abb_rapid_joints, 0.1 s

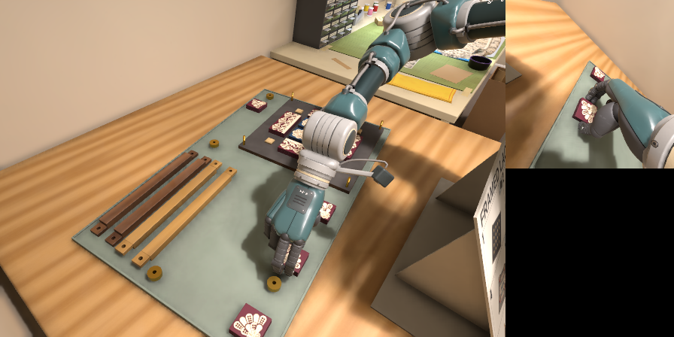R joints 64 35 -98 104 68 -33 -7, 432 57 27, 1 6 -100, 21 98 7, 49, tips 15 15 124, 24 78 125, 7 78 125, -10 40 66, -21 39 60. Torso joints 694. Base. Camera 407 396 522, 23 -71 -66, -94 -34 3
MoveAbsJ [64.0,35.4,-98.0,103.7,67.7,-33.1,-7.3], vmax, fine, tool0;
g_MoveTo 48.7;
Set_thumb [14.8,14.6,124.4];
Set_index [23.9,78.3,125.1];
Set_middle [6.6,78.4,125.3];
Set_ring [-9.9,40.3,65.8];
Set_little [-21.0,39.4,59.6];
Set_torso [694.2];
Set_base [0.0,0.0,0.0];

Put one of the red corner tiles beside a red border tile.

g_MoveTo 31.5;
Set_thumb [14.8,19.0,124.4];
Set_index [23.9,77.1,125.1];
Set_middle [6.6,76.8,124.8];
Set_little [-20.7,39.4,59.8];
